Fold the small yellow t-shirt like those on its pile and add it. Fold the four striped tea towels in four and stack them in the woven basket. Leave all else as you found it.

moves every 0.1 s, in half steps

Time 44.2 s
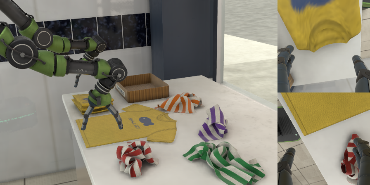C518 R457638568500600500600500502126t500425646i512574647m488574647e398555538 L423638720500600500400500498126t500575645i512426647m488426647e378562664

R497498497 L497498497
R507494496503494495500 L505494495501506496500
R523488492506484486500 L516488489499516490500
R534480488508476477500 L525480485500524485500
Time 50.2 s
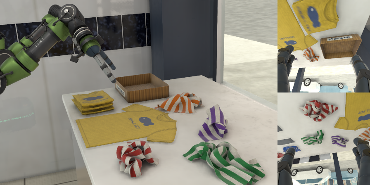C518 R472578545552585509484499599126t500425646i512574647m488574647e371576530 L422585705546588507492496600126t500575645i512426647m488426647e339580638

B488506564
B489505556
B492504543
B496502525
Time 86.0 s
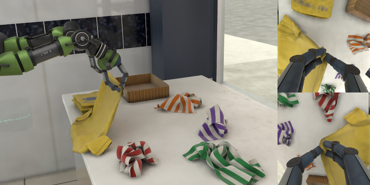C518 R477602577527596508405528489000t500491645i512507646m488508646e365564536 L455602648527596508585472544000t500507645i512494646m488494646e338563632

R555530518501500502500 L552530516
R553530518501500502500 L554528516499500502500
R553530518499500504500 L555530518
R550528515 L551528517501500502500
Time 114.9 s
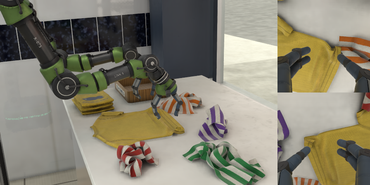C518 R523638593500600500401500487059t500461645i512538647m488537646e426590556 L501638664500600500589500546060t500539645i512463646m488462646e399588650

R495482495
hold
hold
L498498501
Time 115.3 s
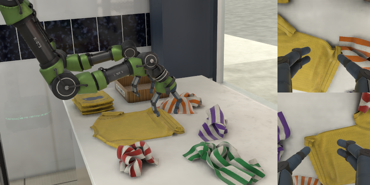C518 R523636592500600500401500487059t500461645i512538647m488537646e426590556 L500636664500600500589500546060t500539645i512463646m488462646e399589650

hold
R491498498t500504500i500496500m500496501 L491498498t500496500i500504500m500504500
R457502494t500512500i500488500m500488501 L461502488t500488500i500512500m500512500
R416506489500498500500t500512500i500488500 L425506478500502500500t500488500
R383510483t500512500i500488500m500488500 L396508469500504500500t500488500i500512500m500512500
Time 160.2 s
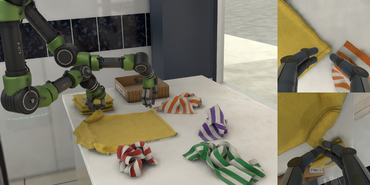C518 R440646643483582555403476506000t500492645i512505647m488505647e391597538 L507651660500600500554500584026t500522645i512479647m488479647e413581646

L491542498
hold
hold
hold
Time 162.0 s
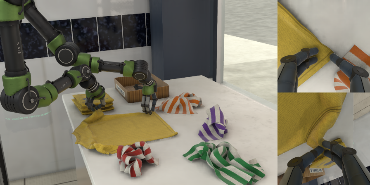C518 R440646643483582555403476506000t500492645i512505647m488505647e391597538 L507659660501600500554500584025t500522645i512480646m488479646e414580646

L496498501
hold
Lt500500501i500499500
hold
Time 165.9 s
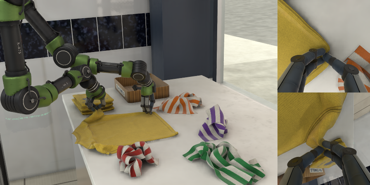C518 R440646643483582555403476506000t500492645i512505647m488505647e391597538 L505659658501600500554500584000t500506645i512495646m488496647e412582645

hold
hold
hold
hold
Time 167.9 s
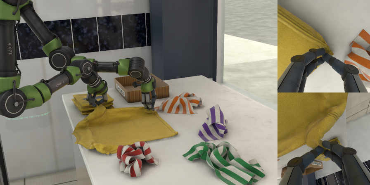C518 R445634626482580558403477501000t500492645i512505647m488505647e382595529 L508651647509600503557492582000t500505645i512495646m488496647e408584641

R508514462504498499500 L501502483501504498500
R508516462504498499500 L501502483
R508516462504498499500 L501502483501504498500
R510516462 L502502485
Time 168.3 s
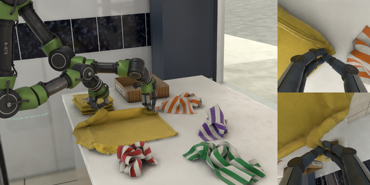C518 R447637620481579559403477499000t500492645i512505647m488505647e378594527 L509651645510599504558491581000t500505645i512495646m488496647e408584640

R510516462504498499500 L502502485501502498500
R510516462 L502504485501502498500
R508518460504498499500 L502504485
R508518462 L502504485499502498500
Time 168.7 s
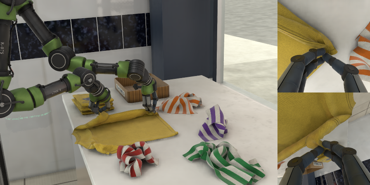C518 R448639614481577560403478498000t500492645i512505647m488505647e374594526 L509652642512599505559490580000t500505645i512495646m488496647e408583639

R509520464 L502504485499502498500
R507524467502500499500 L501506487
R506528471 L501506489
R507530473 L502508491499502498500
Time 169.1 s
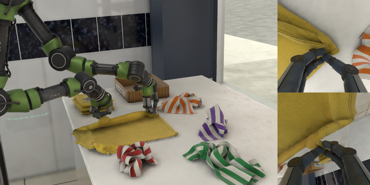C518 R450643609481577561403478497000t500492645i512505647m488505647e371593527 L510653640512599504559489580000t500505645i512495646m488496647e409583638

R506532476 L502508491
R505534474 L500510492
R506534476 L499510490
R506534476 L499508490502502499500
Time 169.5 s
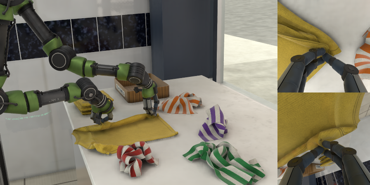C518 R451648605481577561403478497000t500492645i512505647m488505647e369593528 L510654639513599504560489579000t500505645i512495646m488496647e409582638

R506532476 L499508490
R506532476 L500508492
R503522482 L500506494
hold
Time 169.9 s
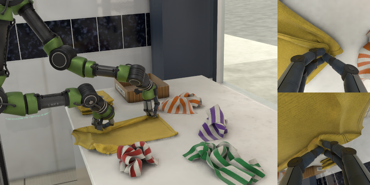C518 R452653601481577561403478497000t500492645i512505647m488505647e368593530 L511656637513599505560488579000t500505645i512495646m488496647e410582637

R499504496
hold
hold
hold
R496490507 L498498501
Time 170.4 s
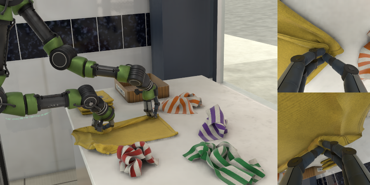C518 R452654600481577561402478497000t500492645i512505647m488505647e368593530 L511656637513599505560488579000t500505645i512495646m488496647e410582637

R495482512 L498496501
R493474519 L498492501
R491470519 L498492501498500501500
R490468522 L498492501
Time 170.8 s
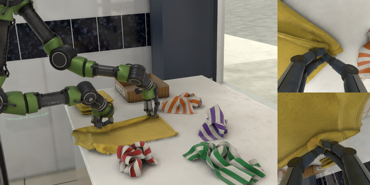C518 R452650603481577561402478497000t500492645i512505647m488505647e368593529 L511655637513599504560489579000t500504645i512495647m488498646e410582637

R491470521 L500492500
R490474524 L499492498t500479487
R491480526502500501500 L501492498
R488486530504500501500
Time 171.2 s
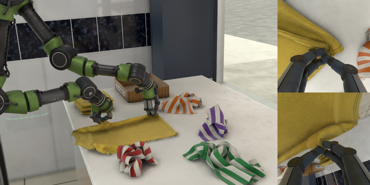C518 R450646607481576562403478497000t500492645i512505647m488505647e369593528 L511654637513599504560489579000t500502643i512495646m488500646e410582637

R488492532 L499496496
R487496535504498501500 L499498496
R488500532504500501500 L499498496
R490506524504500501500 L499500496
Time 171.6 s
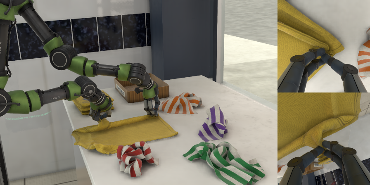C518 R449646612480575563403477497000t500492645i512505647m488505647e371593527 L511654636513599504560489579000t500502643i512495646m488500646e411581637

R494516514 L499502496
R497524503 L499504496
R499530496 L499506496
R502532491 L499506496
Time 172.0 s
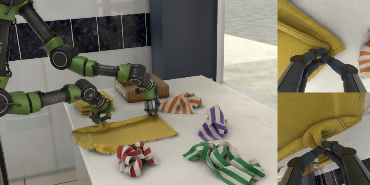C518 R449649612480574564403477496000t500492645i512505647m488505647e372593527 L511655635513599504560489579000t500502643i512495646m488500646e411581636

R501532489 L499506496
R500524492
hold
hold
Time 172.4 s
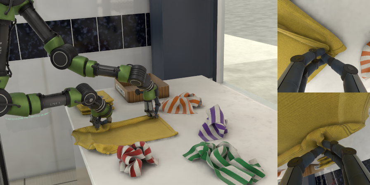C518 R449653611480574564403477496000t500492645i512505647m488505647e372593527 L512656635513599504560489579000t500502643i512495646m488500646e412581636

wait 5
R499500502
hold
hold
hold
R494488510 L499496502
R493476519502500501500 L498492507
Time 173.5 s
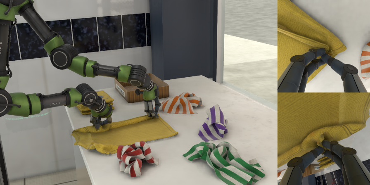C518 R449653612480574564403477496000t500492645i512505647m488505647e372593527 L512656635513599504560489579000t500502643i512495646m488500646e412581636

R491466526504500501500 L496490509
R489464528505500503500 L495488512
R489464528505500503500 L495488512
R489462528 L495488512501500498500
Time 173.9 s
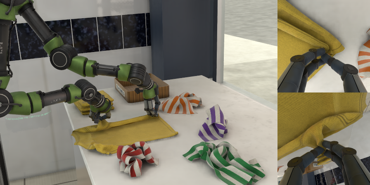C518 R448648615480573566403477496000t500492645i512505647m488505647e373593527 L511654636513599504560489579000t500502643i512495646m488500646e411581637

R489464528505498503500 L494488510
R490464530506498500500 L494488510
R488470532508498500500 L493488512
R486476537508498500500 L494490516
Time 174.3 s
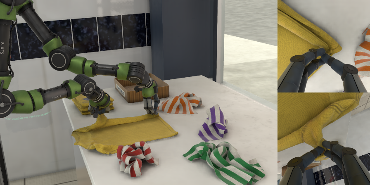C518 R446643620479571568403476495000t500492645i512505647m488505647e375594526 L511653638514599504560488579000t500502643i512495646m488500646e409583638

R486482539510496499500 L493492521
R485486544512494499500 L492492523
R485488544512494499500 L492492523
R483490544512494499500 L492492523
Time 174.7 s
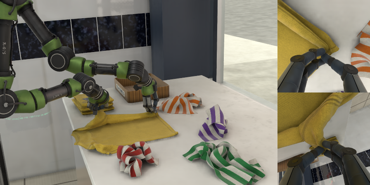C518 R444640627477567571403477491000t500492645i512505647m488505647e377594526 L510652641514599504560488579000t500502643i512495646m488500646e408584639

R485488542512496497500 L491492521
R485488542512496497500 L491492521
R485492544510496497500 L493494519
R485498544508496498500 L493494519
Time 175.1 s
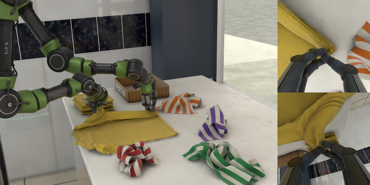C518 R442639633477563574403479487000t500492645i512505647m488505647e379595527 L509651644514599504560488579000t500502643i512495646m488500646e406585640

R485504544 L494498516
R485508544 L494498514
R485508544 L495498512
R485510542 L494498510
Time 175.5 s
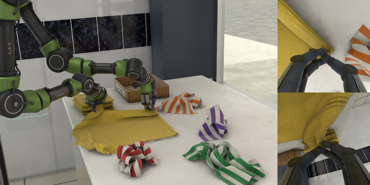C518 R440640640476562575403480486000t500492645i512505647m488505647e383595529 L508651647514599504560488579000t500502643i512495646m488500646e405585641

R488508530 L496498507
hold
hold
hold
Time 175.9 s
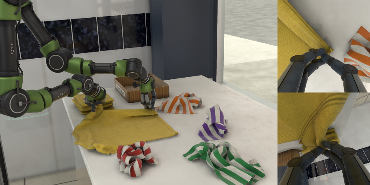C518 R439641644476562575403480486000t500492645i512505647m488505647e385596530 L508651648514599504560488579000t500502643i512495646m488500646e405586642

hold
hold
hold
R503498487 L499498496
R505498474498502499500 L500498494
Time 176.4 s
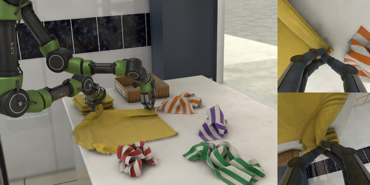C518 R440641643476562575403480486000t500492645i512505647m488505647e384596530 L508651648514599504560488579000t500502643i512495646m488500646e405586642

R508498462496502499500 L500498492
R509498460 L499498490
R511500459496500499500 L499498490
R511500459495500497500 L501498489
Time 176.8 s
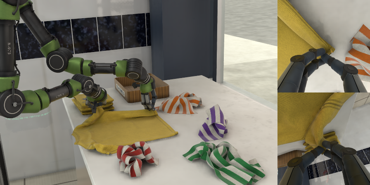C518 R441641637477563574403480487000t500492645i512505647m488505647e382595528 L508651646514599504560488579000t500502643i512495646m488500646e405585641

R511500457 L502498491
R509500458496502499500 L502500491498502501500
R509504458494502500500 L501500487
R509508460494502502500 L502502485
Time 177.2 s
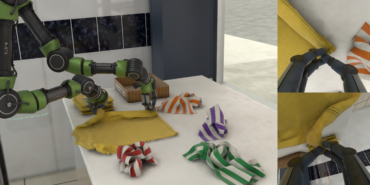C518 R443641630478566572403480488000t500492645i512505647m488505647e378594526 L509651644513599504561489579000t500502643i512495646m488500646e406585641

R510512462494504502500 L503502481500500500500
R510516462 L503504481
R508516462494504502500 L503504481
R508516460495504504500 L503502481
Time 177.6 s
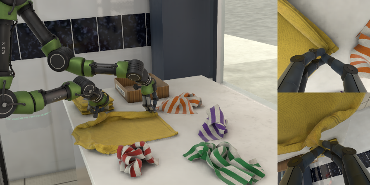C518 R445643624478567571403479491000t500492645i512505647m488505647e376594526 L510651641513599504561489579000t500502643i512495646m488500646e407584639

R508518462494504502500 L503504481
R509520464494504502500 L503506481
R509522466492502500500 L503508482
R509524466492502500500 L502512485
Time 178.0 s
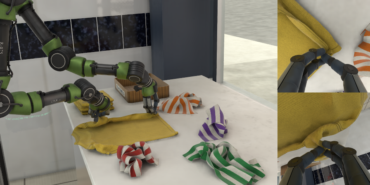C518 R447647619479569569403477493000t500492645i512505647m488505647e374593526 L510653639513599504561489579000t500502643i512495646m488500646e409583638

R508526469490502501500 L502512485
R508528469489504499500 L502512485
R506528469489504499500 L504512484t500480488
R506526469491502498500 L503512487
